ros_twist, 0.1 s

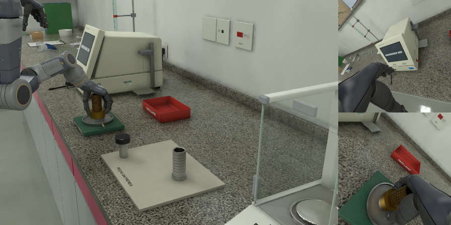R 443 -194 66, -1 1 -100, 86 -51 -1, 52, tips 14 14 124, 22 81 125, 4 81 125, -12 75 122, -28 77 110. L 491 142 370, 0 0 -100, -100 0 0, 96, tips 15 12 123, 21 -106 124, 4 -106 125, -13 -107 122, -28 -104 102. Base. Camera -598 -1092 550, 82 45 -35, 48 -88 -1

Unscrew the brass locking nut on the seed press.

right_twist: {linear: {x: 0.000, y: 0.000, z: 0.000}, angular: {x: 0.07, y: -0.02, z: 1.45}}
right_gripper: {position: 0.037}
right_thumb: {thumb_x: 0.000, thumb_y: 0.000, thumb_z: 0.000}
right_index: {index_x: 0.000, index_y: 0.000, index_z: 0.000}
right_middle: {middle_x: 0.000, middle_y: 0.000, middle_z: 0.000}
right_ring: {ring_x: 0.000, ring_y: 0.000, ring_z: 0.000}
right_little: {little_x: 0.000, little_y: 0.000, little_z: 0.000}
left_twist: {linear: {x: 0.000, y: 0.000, z: 0.000}, angular: {x: 0.00, y: 0.00, z: 0.00}}
left_gripper: {position: 0.096}
left_thumb: {thumb_x: 0.000, thumb_y: 0.000, thumb_z: 0.000}
left_index: {index_x: 0.000, index_y: 0.000, index_z: 0.000}
left_middle: {middle_x: 0.000, middle_y: 0.000, middle_z: 0.000}
left_ring: {ring_x: 0.000, ring_y: 0.000, ring_z: 0.000}
left_little: {little_x: 0.000, little_y: 0.000, little_z: 0.000}
cmd_vel: {linear: {x: 0.000, y: 0.000}, angular: {z: 0.00}}
